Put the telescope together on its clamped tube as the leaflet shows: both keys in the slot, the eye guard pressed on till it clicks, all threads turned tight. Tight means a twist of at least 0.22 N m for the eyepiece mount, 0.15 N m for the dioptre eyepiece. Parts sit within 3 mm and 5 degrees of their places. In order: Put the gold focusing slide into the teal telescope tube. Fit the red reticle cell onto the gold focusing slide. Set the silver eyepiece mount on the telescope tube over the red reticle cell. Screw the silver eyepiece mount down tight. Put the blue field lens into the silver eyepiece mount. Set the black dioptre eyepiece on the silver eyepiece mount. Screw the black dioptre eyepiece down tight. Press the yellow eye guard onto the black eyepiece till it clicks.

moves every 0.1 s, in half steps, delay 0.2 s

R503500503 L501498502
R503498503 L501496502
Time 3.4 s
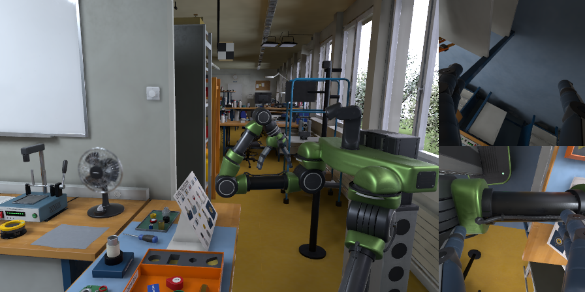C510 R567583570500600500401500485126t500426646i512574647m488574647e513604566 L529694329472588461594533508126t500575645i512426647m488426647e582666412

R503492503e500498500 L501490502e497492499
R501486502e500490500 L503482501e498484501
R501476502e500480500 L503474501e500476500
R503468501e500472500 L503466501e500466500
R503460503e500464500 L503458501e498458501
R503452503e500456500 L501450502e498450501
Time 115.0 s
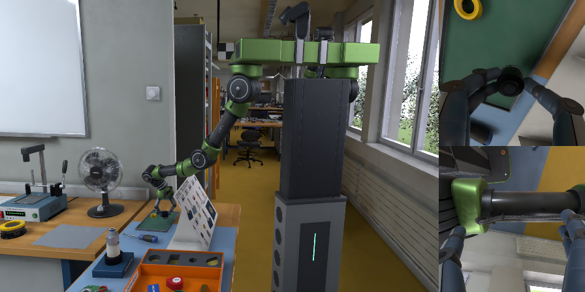C510 R638485620500600500481500598126t500425646i512574647m488574647e632506674 L431661622497600502598502521028t500522645i512478646m488477646e491581579

L463458382498404492500
L463462377499402492500
L463464377501400496500
L463462377499400498500
L465462377500400500500
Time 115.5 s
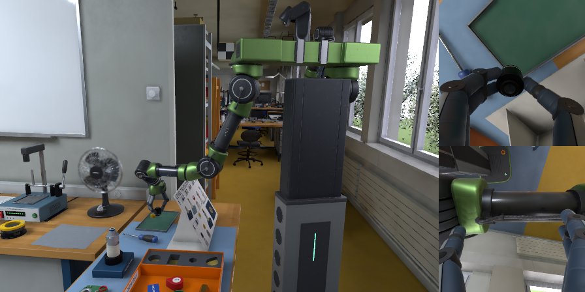C510 R638484620500600500481500598126t500425646i512574647m488574647e632506674 L424651601500600500568500573027t500522645i512478646m488477646e496586567

L463458377500400500500
L464458375500400500500
L463456375500400500500
L463454375498400501500
L463452377498402501500
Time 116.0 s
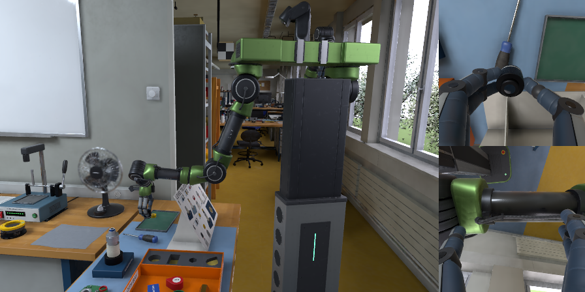C510 R638485620500600500481500598126t500425645i512574647m488574647e632506674 L416643576500600501505499600027t500522645i512478646m488477646e501588559

L463448377498402501500
L463446377499400503500
L463446377499400503500
L463450377498400501500
L463458377500402500500
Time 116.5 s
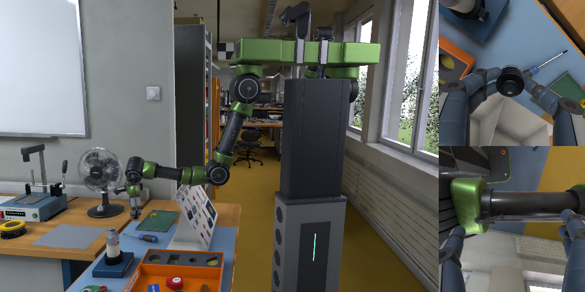C510 R638485620500600500481500598126t500425645i512574647m488574647e632506674 L408635554501600500446500584027t500522645i512478646m488477646e502588555

L463472377500402500500
L463484384498406501500
L470496400498420501500
L478500423496438501500
L487502452498462501500
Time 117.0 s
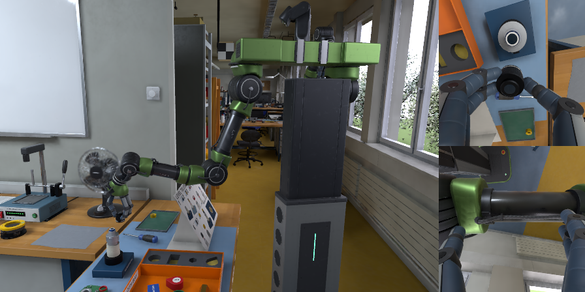C510 R638485620500600500481500598126t500424645i512574647m488574647e632506674 L400628528501600501403501525027t500522645i512478646m488477646e497585549

hold
hold
L503500497498498501500
hold
hold
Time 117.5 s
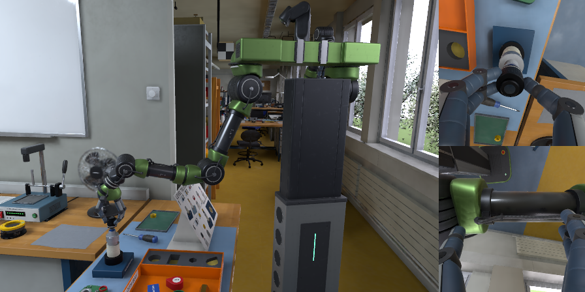C510 R638484620500600500481500598126t500425645i512574647m488574647e632506674 L397628520500600501400500503027t500522645i512478646m488477646e495585547

hold
L501506496t500485495i500513496m500514495
L500514494t500488496i500511496m500512496
L500520494t500490497i500509497m500510497
L501522496t500491498i500508498
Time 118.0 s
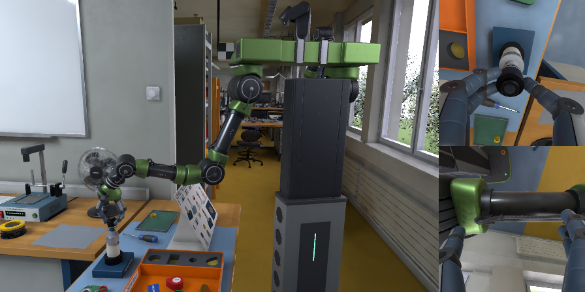C510 R638484620500600500481500598126t500425645i512574647m488574647e632506674 L397629520500600500400500503028t500522645i512478646m488477646e495585548

L503522497t500491498
L504520499501508502500i500507498m500509497
L504514499500546500500
L504508499500590500500t500492498i500506498m500508498
L501502497500624500500m500507498
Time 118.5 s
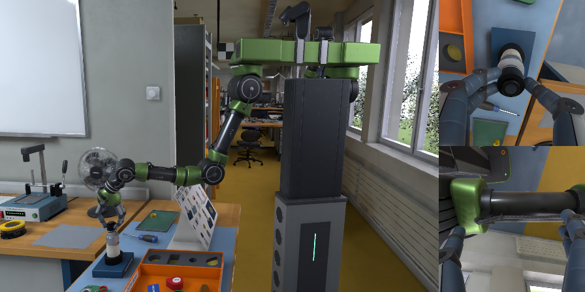C510 R638485620500600500481500598126t500425645i512574647m488574647e632506674 L397634519500600500400500505029t500523645i512478646m488477646e496585547

L502500499503642501500
L502500499503648501500i500505499
L504500499503650501500
L504500499503650501500
L504500499504642499500t500494498i500504499m500505499
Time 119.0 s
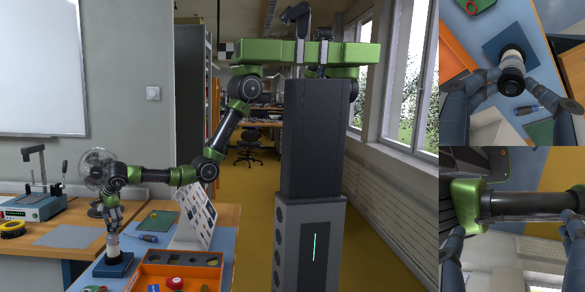C510 R638485620500600500481500598126t500425645i512574647m488574647e632506674 L397634520500600499439501579029t500524645i512478646m488478646e485578540

L504498499504604499500t500498500i500501500m500502500
L504498501503554497500t500501500i500499500m500499500
L504498501501480497500t500502500i500498500m500498500
L504498499499418498500t500503500i500496500m500496500
L504498499500378500500
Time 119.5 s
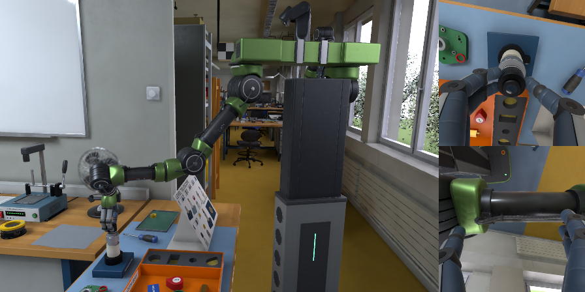C510 R638485620500600500481500598126t500425645i512574647m488574647e632506674 L397634520499600500507500600031t500525646i512478646m488477646e475570536

L502496499500360500500t500502500m500498500
L503496501501354502500
L502496499501350502500i500499500m500499500
L502498499501350502500i500498500
L499498498499358504500t500495500i500504500m500504500
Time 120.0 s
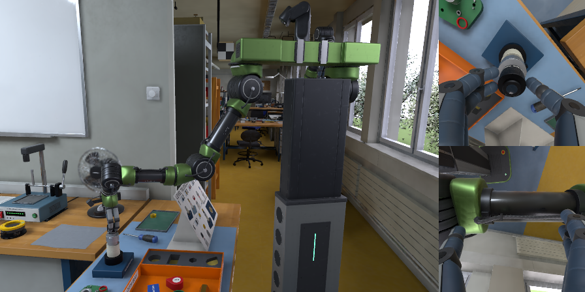C510 R638485620500600500481500598126t500425645i512574647m488574647e632506674 L397634519501600499438501578038t500529646i512474646m488474646e487579541

L497498499499396504500
L497496499499448504500t500495500m500504500
L502496499499522503500t500494498i500503499m500503499
L504498499498582501500t500490496i500507498m500507498
L504498499500624500500t500488495i500509497m500509497
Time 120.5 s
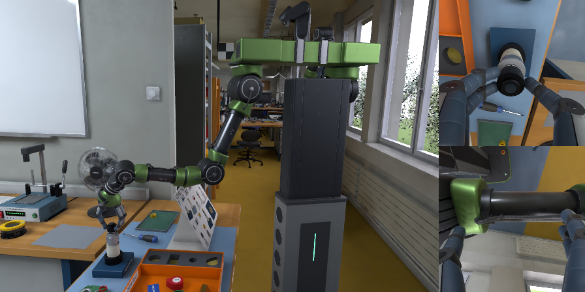C510 R638485620500600500481500598126t500425645i512574647m488574647e632506674 L397634520501600501400500506032t500525646i512476647m488476646e495585547

L502498499501642502500
L502496499503648501500t500486495i500510497m500509497
L504496499503650501500t500485495i500511497m500510497
L504496499503652501500t500484494i500512496m500511496
L504496499504644501500t500488496i500509497m500508498
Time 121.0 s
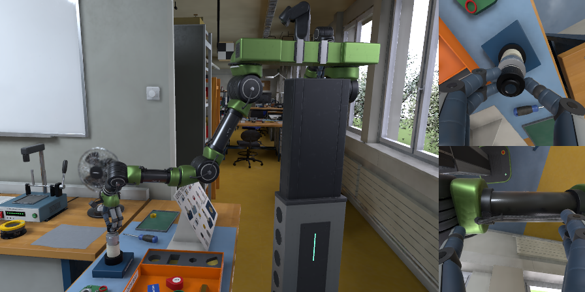C510 R638484620500600500481500598126t500425645i512574647m488574647e632506674 L397635520501600499438502579029t500523644i512478646m488478645e486578540

L502494499504606501500t500496499i500503499m500503499
L502494499504554499500t500501500i500499500m500499500
L502496499502480499500t500502500i500498500m500498500
L501496497500420500500t500502500i500497500m500498500
L503496497500378500500i500498500m500498500
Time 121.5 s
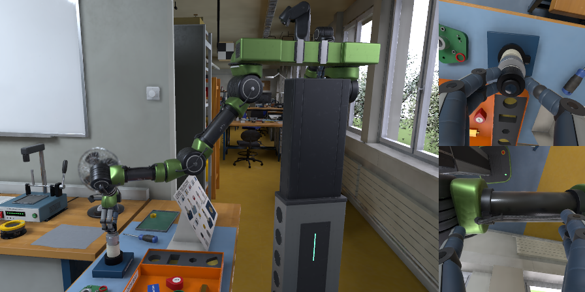C510 R638484620500600500481500598126t500425645i512574647m488574647e632506674 L397634520500600500507500600031t500524645i512477646m488477646e476571536

L504496499502360499500
L504498499503354501500
L502498499501352502500
L502498499501350502500
L500498500499358504500t500502501i500503501m500502501
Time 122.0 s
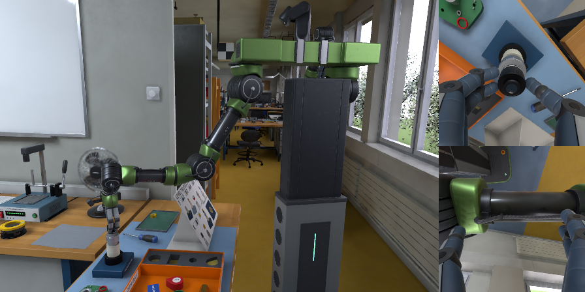C510 R638485620500600500481500598126t500425645i512574647m488574647e632506674 L397634519501600499438501578035t500527645i512475646m488474646e487579541

L500496500499396504500m500503501
L500496500499448504500m500503501
L502498499501522502500t500492498i500505499m500505499
L502500499500582500500t500481494i500512496m500512496
L502498499500624500500t500473489i500519493m500518493
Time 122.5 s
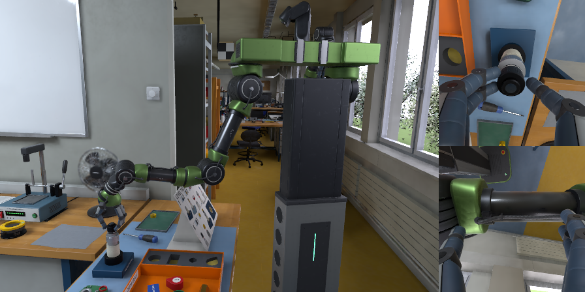C510 R638485620500600500481500598126t500425645i512574647m488574647e632506674 L397634520500600500400500506035t500528645i512476647m488476647e496585547

L502498499501642502500t500482494i500514495m500513496
L502496499503648501500t500486495i500512496m500510497
L502496499503650501500t500485496m500511497
L502496499503652501500t500485495
L502496499504644501500i500513496
